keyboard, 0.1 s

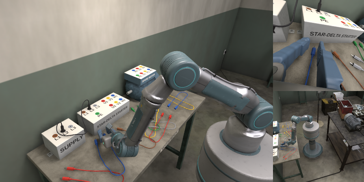R -129 685 725, -46 39 80, 86 -1 50, 27. Base. Camera 731, 2 52 86, 100 -4 0

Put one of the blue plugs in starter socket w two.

> f8 w1 x7
